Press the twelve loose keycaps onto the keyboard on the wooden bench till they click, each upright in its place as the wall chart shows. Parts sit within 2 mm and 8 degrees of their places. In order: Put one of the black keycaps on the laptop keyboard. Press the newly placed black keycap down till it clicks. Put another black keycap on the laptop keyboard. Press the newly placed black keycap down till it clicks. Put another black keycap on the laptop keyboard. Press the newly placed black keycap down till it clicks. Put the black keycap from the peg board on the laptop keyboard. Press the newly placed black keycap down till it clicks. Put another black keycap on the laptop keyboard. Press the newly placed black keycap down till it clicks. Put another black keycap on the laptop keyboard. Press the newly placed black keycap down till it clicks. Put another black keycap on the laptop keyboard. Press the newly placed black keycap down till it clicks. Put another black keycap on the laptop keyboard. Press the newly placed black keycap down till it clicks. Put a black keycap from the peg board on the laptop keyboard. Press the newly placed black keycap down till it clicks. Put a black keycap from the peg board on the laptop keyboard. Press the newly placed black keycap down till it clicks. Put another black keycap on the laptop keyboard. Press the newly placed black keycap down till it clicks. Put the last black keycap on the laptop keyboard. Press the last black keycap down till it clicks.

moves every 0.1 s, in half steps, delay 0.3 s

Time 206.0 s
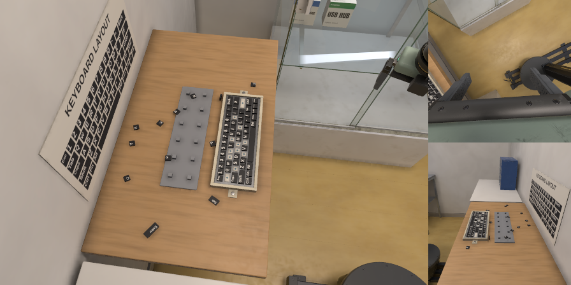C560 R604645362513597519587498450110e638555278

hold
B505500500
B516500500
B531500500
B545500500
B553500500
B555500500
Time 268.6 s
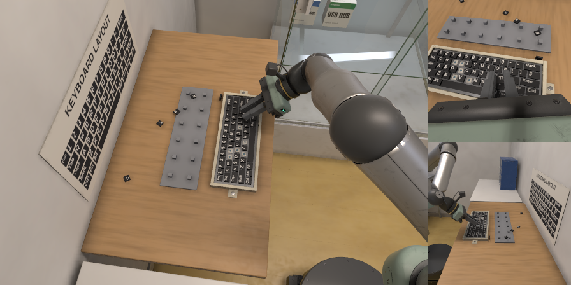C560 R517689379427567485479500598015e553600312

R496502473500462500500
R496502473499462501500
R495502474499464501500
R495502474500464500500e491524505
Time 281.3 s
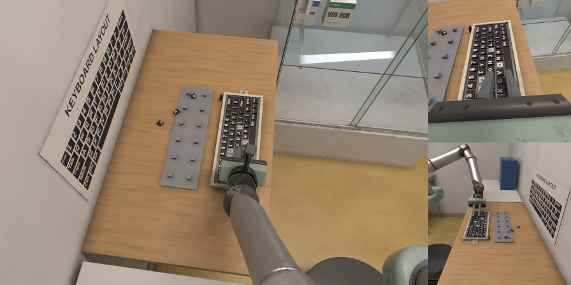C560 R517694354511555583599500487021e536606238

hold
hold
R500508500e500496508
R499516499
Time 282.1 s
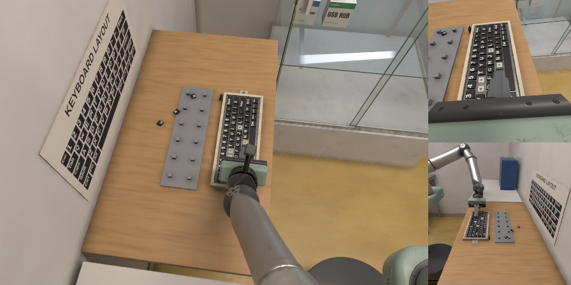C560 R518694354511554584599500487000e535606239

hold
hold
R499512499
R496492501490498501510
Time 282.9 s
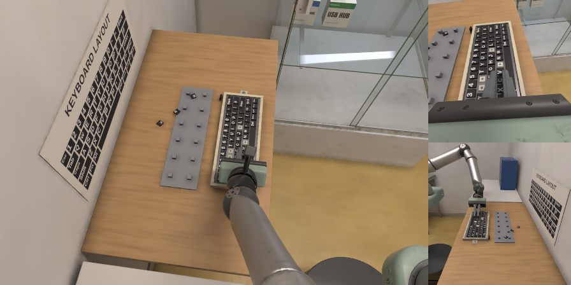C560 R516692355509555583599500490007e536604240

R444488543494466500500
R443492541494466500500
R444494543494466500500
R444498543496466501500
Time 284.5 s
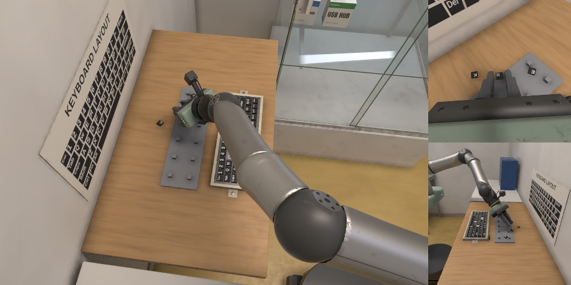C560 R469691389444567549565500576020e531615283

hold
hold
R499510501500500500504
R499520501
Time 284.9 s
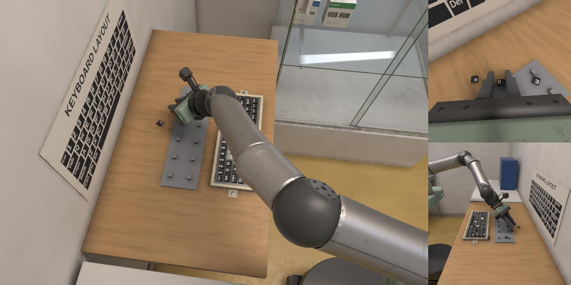C560 R467692390442567546562500578020e532616286

R499522501
R500516500
R500510500
R500506500
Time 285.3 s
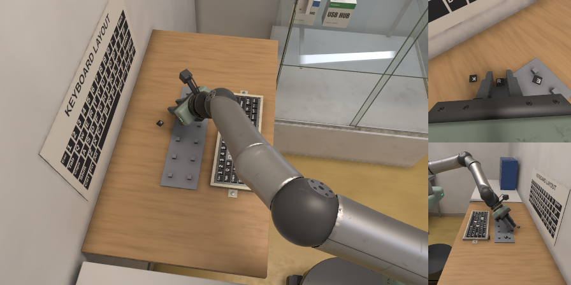C560 R467695391442567546562500578024e531618287

hold
hold
R500500500500500500476
hold
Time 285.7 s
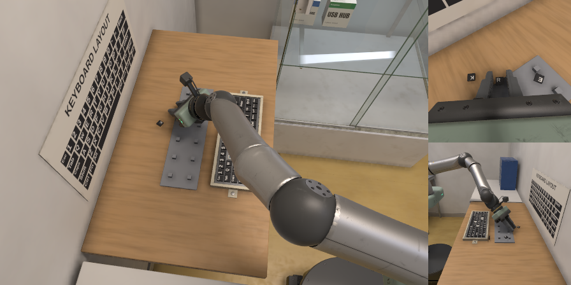C560 R467696391442567546562500578024e531619287

hold
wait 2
R500488500
R503476497500498500500
R519468482500492500500e505472482
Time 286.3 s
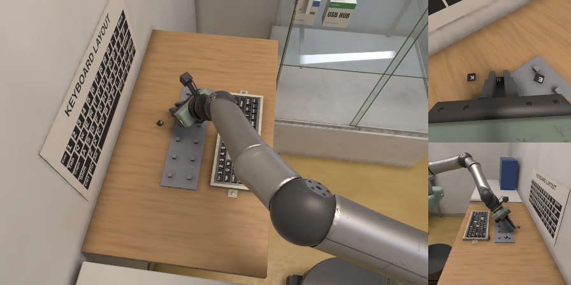C560 R467696391442567546562500578015e531619287

R537468467500486500500
R553474452500478500500
R565484441500474500500e513452473
R569492436500472500500e512460475
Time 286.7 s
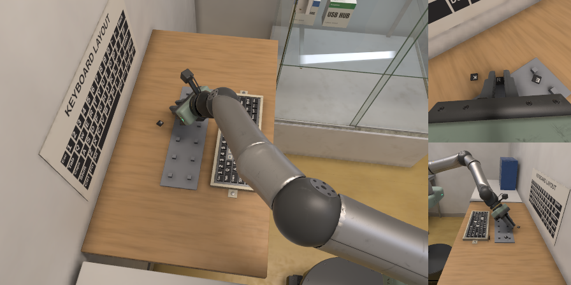C560 R470691388440567544559500581015e532613284

R571498435500472500500e513464482
R572504436499472499500e514468492
R569506436499470499500e513474496
R566512439499472499500e511480500
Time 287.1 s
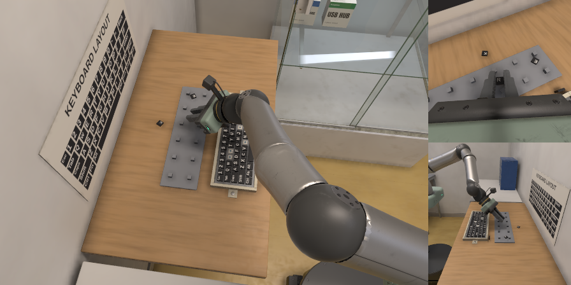C560 R484688375432566532542500591015e535603278

R563518442500474500500e508488506
R552518453500478500500e504496507
R536516468499484499500
R520510483
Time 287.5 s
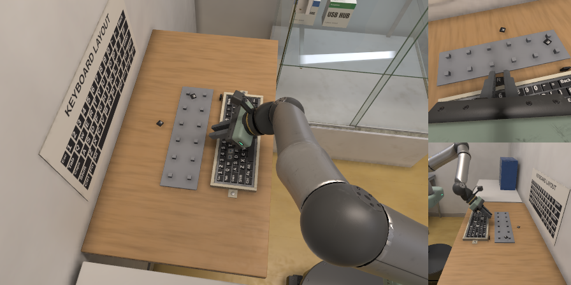C560 R499689361427567517522499597015e538598277

R506504494
hold
hold
hold
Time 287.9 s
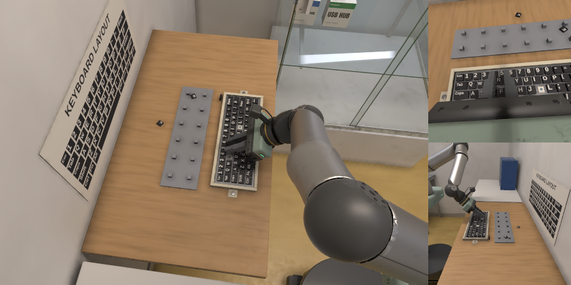C560 R506692355426567510513500599015e538598278

hold
R500508500
R500514500
R499512501
R499506501499500501510
R500504500500500500506
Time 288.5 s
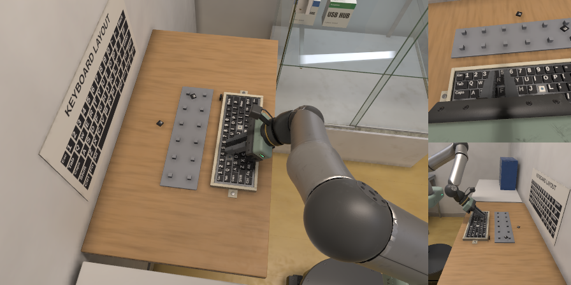C560 R506693355426567510513500599015e538599279

R500502500500500500500
hold
hold
hold
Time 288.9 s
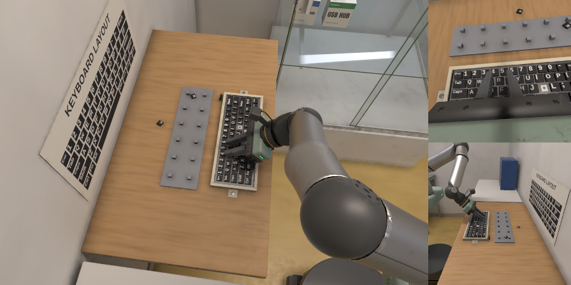C560 R506695355426567510513500599021e537600279

R504496499
R507492499500500500479
R506492500
hold
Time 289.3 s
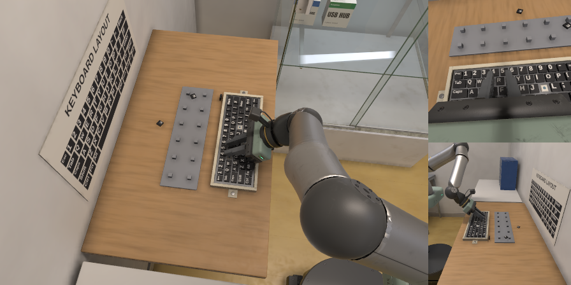C560 R506694355426567509513500599021e538599279

hold
R500502500
R500508500
R500516500
R500524500
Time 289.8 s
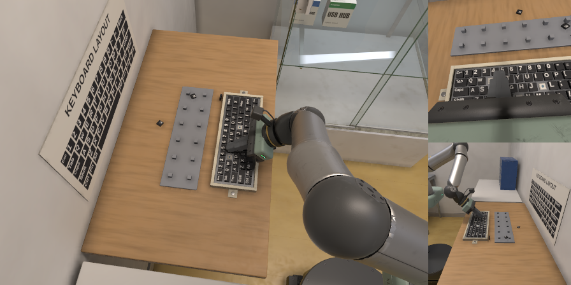C560 R507693355426567509513500599000e538599279

R503534497e486528505
R503536497e486526503
hold
hold
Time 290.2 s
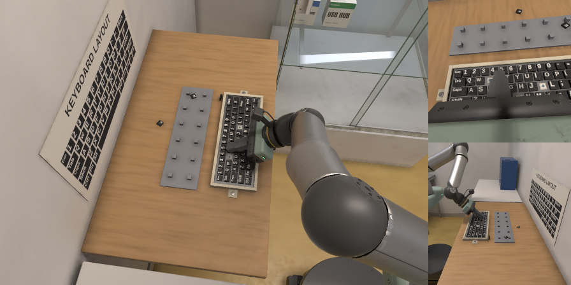C560 R507695356425565510513500599000e537601281

hold
R496512493
R494492497497500491510
R487478512499508496500
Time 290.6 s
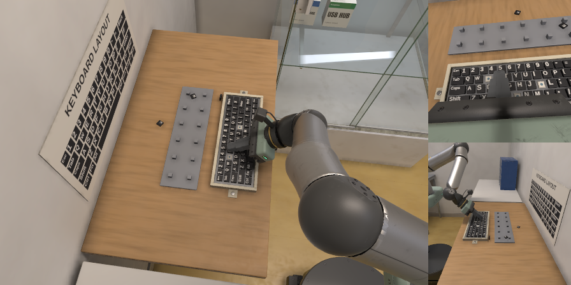C560 R507695356424564511513499599000e537601281

R482470528500518500515
R476476542500526503500e500494486
R471482553500532503509e495506489
R471488556500534503500
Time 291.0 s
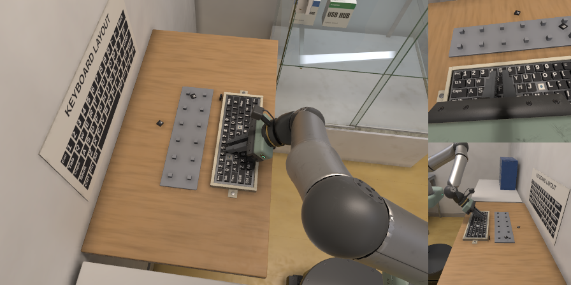C560 R506692358426566513518500598018e538597279

R471492556503534503500
R469496557503536503500
R469498557503536503500
R471498556503534503500e486524497
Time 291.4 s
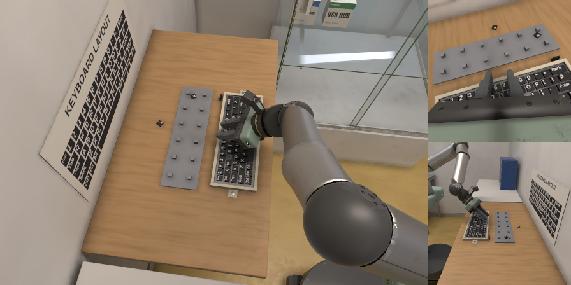C560 R499688369430564531540501591027e537599277

R471500556503534503500
R471502556504534504500
R471504556504536504500
R471506556503536503500
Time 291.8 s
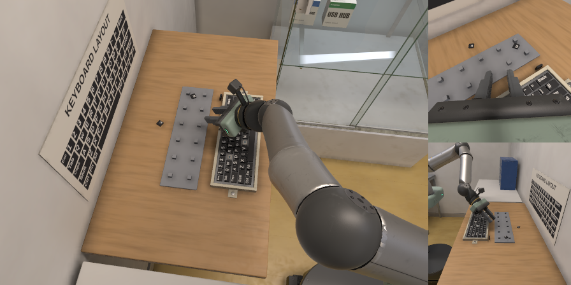C560 R492687382439562549563500578027e535603277

R471510556504534502500
R472512555504532502500
R474514548504530502500
R479512539503526500500
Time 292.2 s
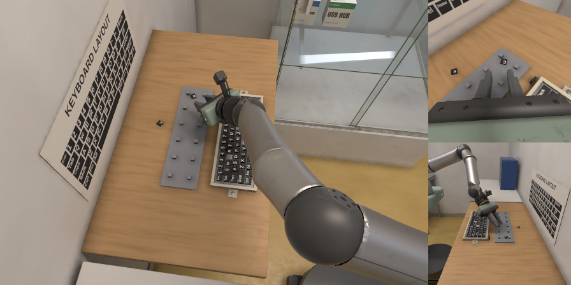C560 R486689394453560565581501558027e533609282

R485508528501518501500
R493502515501508501500
hold
hold
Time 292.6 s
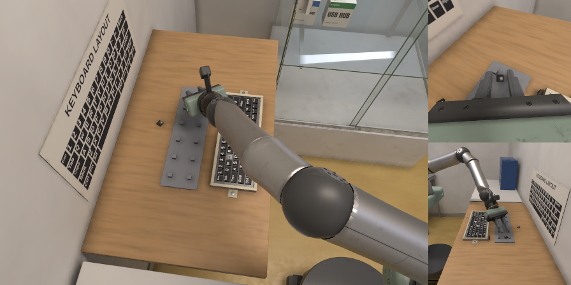C560 R480691404468558575592500540027e535611292

hold
R500510500
R500520500500502500500
R499522499
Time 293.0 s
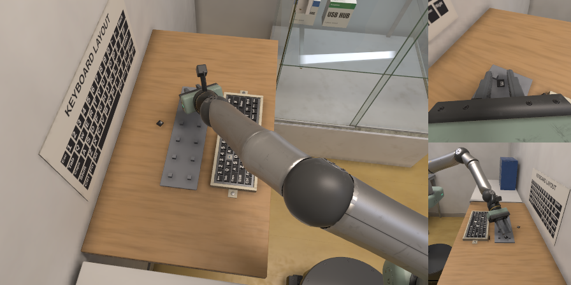C560 R480692405469557576593500538027e535612292

R500518500500500500500
R501512501
R500508500
hold
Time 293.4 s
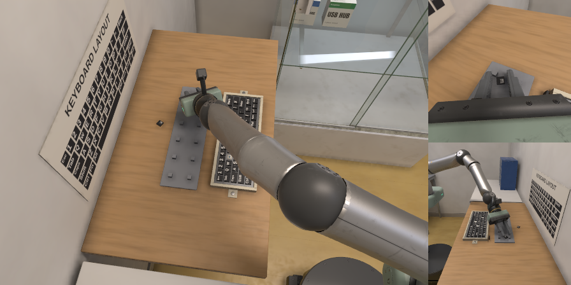C560 R480696405469557576593500537027e534615292

hold
R500500500500500500473
hold
hold
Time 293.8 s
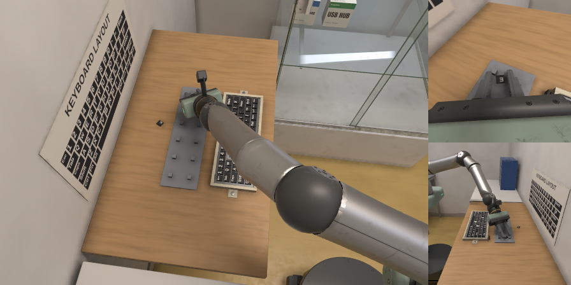C560 R480697405469557576593500537027e533616291

hold
R500498500
R500486500
R504476502500502500500
R527472508500510500500
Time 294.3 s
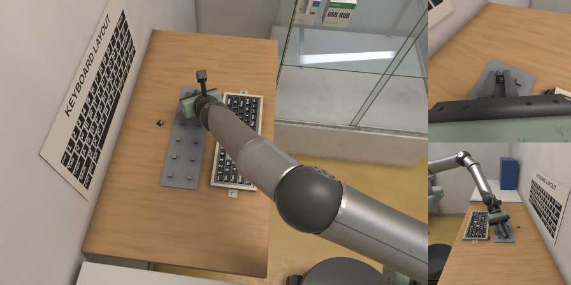C560 R480696405469557576593500537015e533616291

R552472517500520500500
R573478524500528500500
R590488530500534500500
R596498530500538500500
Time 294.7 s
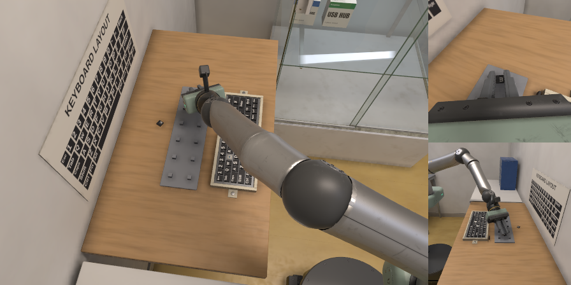C560 R485691407475557578595500530015e536610292

R597504529500538500500
R598508530499538499500
R597512532499538499500
R593518530500536500500
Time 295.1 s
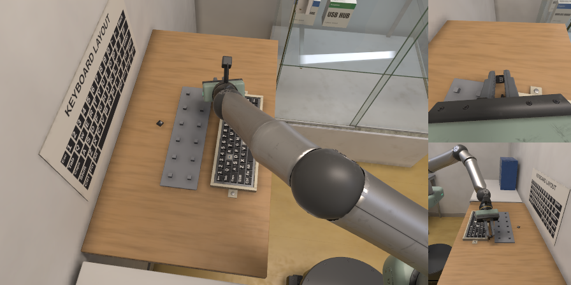C560 R506690413497557582600501503015e538608295

R584522524500534500500
R569520520501526499500
R548518515500518500500
R524518508500510500500
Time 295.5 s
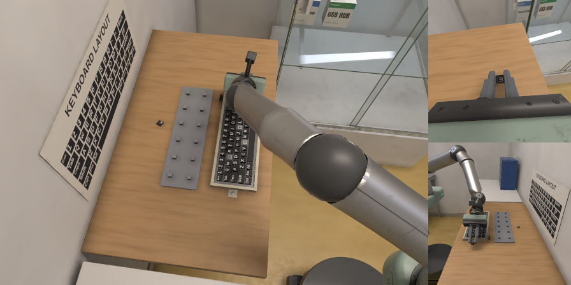C560 R526693420520558579597500476015e541609302

R508516503
R500512500
R499506499500500500513
R499504499
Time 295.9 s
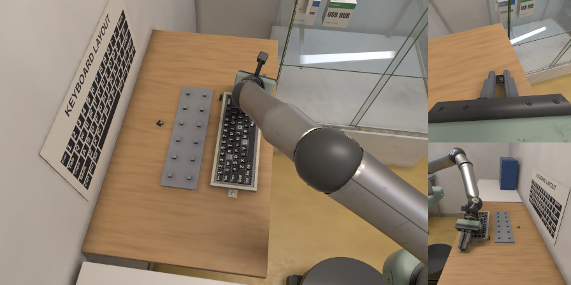C560 R533697422527557577594500467015e541612305

hold
hold
hold
hold
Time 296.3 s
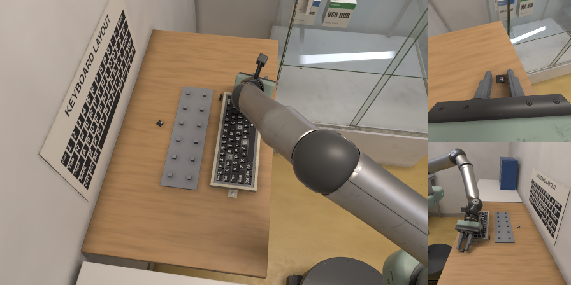C560 R533698422527557577594500467028e541613305

R500490500
R500480500500498500500
R500478500500490500500
R500480500500480500500
R499484501500472500500
R499488501500466500500
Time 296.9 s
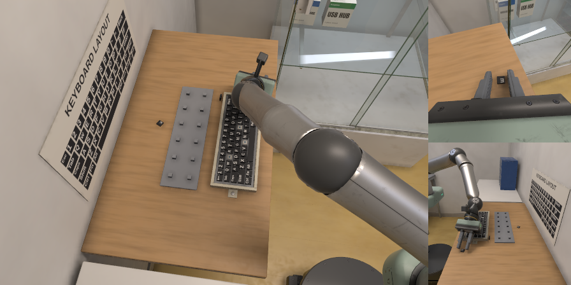C560 R533695422525557578595500469028e541610304

R499492501500464500500
R499494499500464500500
R497496500500462500500e465552464
R497496500500462500500
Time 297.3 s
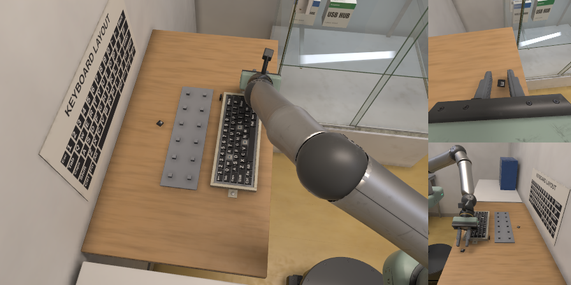C560 R533692422507557582600500491028e539610298

R497496500500462500500
R497496500501462501500
R497498500501462501500
R497500500500464500500
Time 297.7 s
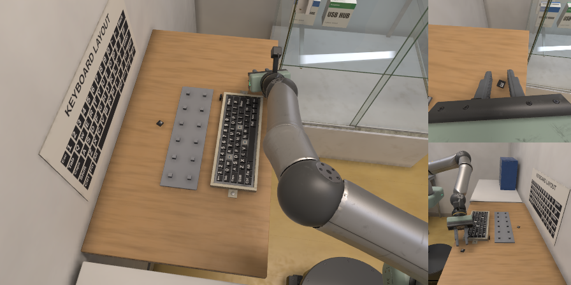C560 R533691422484558580598500519028e533620293

R497500500500464500500
R499502499501462501500
R500500500501462501500e515514538
R499500499500462500500
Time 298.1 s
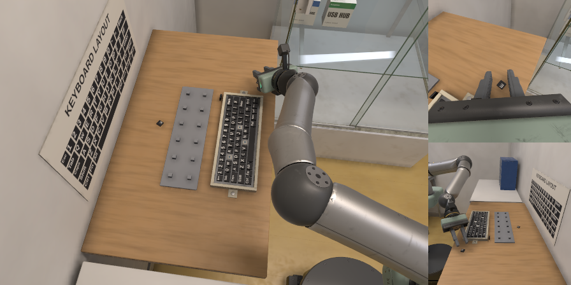C560 R532691422462557573589500546028e534624299

R499502499500462500500
R500504500500464500500
R499504499500464500500e526514547
R497504497499462501500
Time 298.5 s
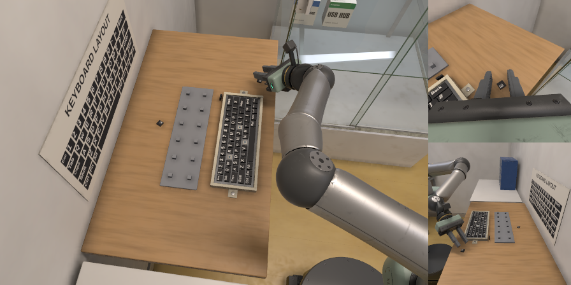C560 R532691421443557559572500570028e538626308

R499506499499464501500
R500506500500468500500e529522544
R499506499500474500500
R500506500500480500500
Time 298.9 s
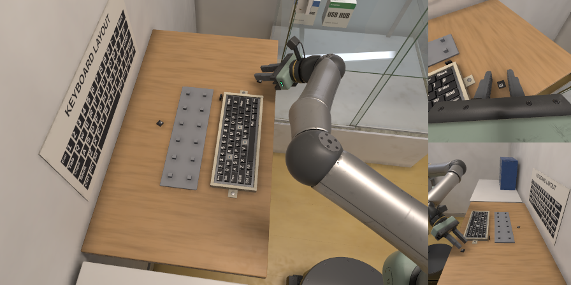C560 R531692421428557541549500587028e545629319

hold
R501500499
hold
hold
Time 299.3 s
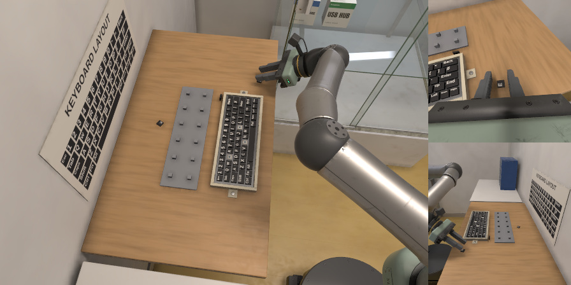C560 R531693421422557527533500594028e548632324

R500512503500498500500
R501520501500496500500
R501522501
R500518500
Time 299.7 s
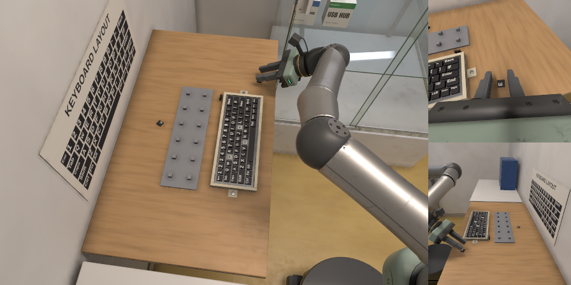C560 R531693421422557527533500594028e549632324

R500512500
R500506500
hold
hold
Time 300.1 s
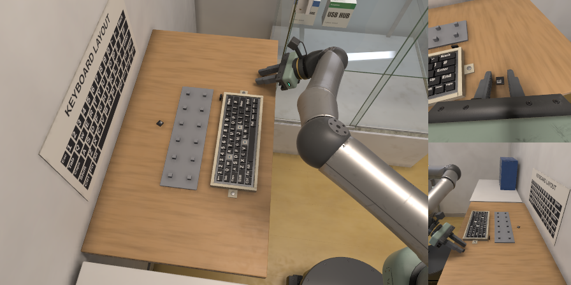C560 R531698421422557526531500595028e549634326

R500500500500500500472
hold
hold
hold
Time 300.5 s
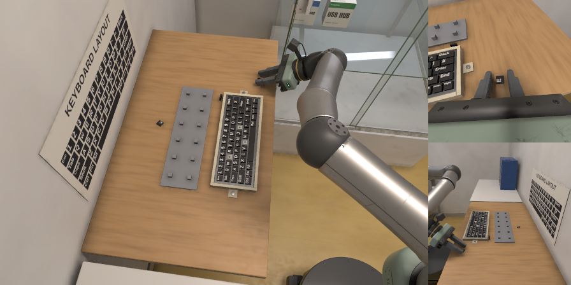C560 R531698421422557526531500595028e549634326

R500496500
R500486500
R500476497500502500500e493490490
R496472484500510500500e478482471
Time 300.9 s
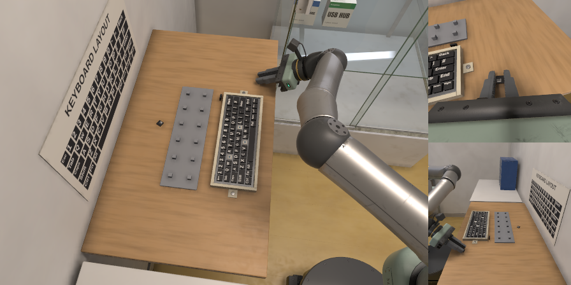C560 R531698421422557526531500595015e549634326

R487474469500518500500e462470445
R480478453500526500500e449462421
R479486443500532500500e445462406
R477490439500536500500e448466397
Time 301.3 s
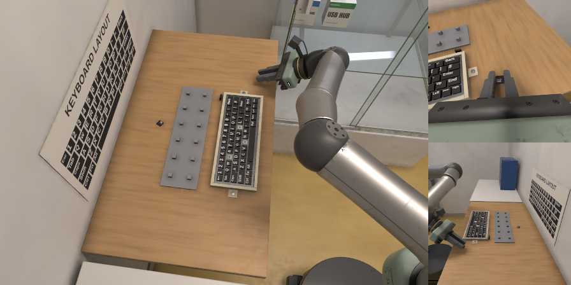C560 R530692418424556532538500592015e545630319

R479492437500536500500e456470393
R479492437500536500500e463472389
R477494439500536500500e470476388
R477498439499536499500e477480386
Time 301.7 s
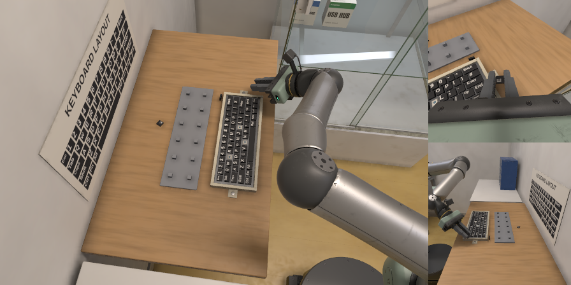C560 R526689404434556550561500579015e534622297

R476500437499536499500
R477498439500536500500
R479500437500536500500
R479500437500536500500
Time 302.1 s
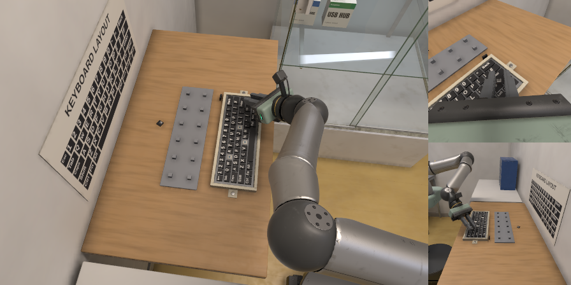C560 R521688390451556566580500559015e529617272

R479500437500536500500e509492408
R479504437499536499500e512496417
R477504439500536497500e517482434
R479506440501536499500e521468458
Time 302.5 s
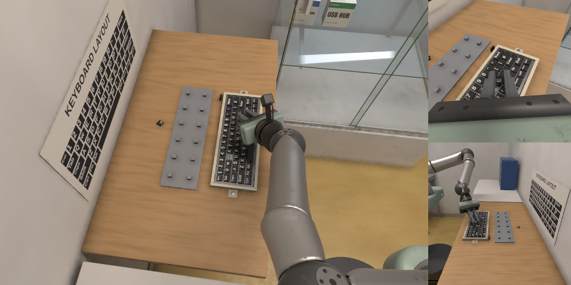C560 R516688376470556577594501535015e530613251

R480508439500536500500e523452484
R480508442500534500500e523446506
R481510446500532500500e518456519
R485508456500526500500e512470521
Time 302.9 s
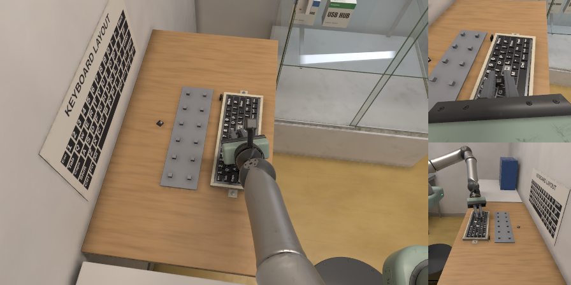C560 R511690362493556582600500509015e534607241

R491506467499520499500e507480519
R496504484e503490514
R499504496e500496506
Re500500503
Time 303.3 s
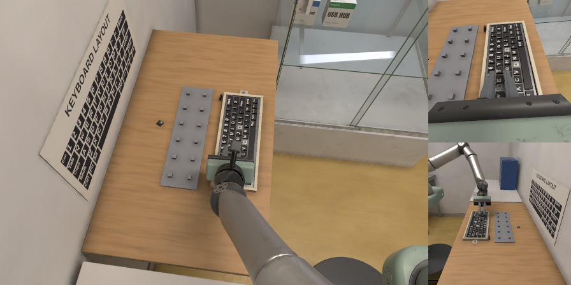C560 R508691352509556582599500488015e537600244

R500500500500500500500
hold
hold
hold
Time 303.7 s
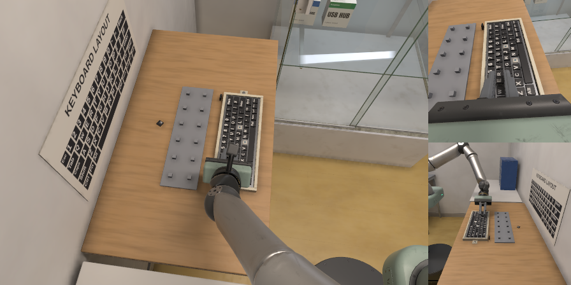C560 R507692352510557582599500487015e537599245

R501508501
R501514501
R499512501
R500506500500500500510
R500504500500500500506
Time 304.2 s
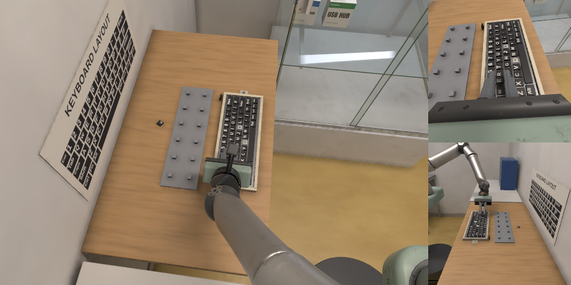C560 R508693352510557582599500487015e537601245

hold
hold
hold
hold
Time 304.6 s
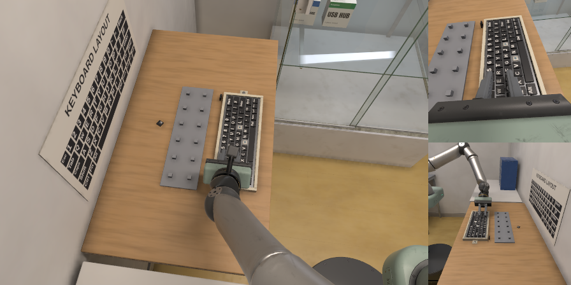C560 R508694352510557582599500487021e536602245

R500494500
R501490499500500500479
hold
hold
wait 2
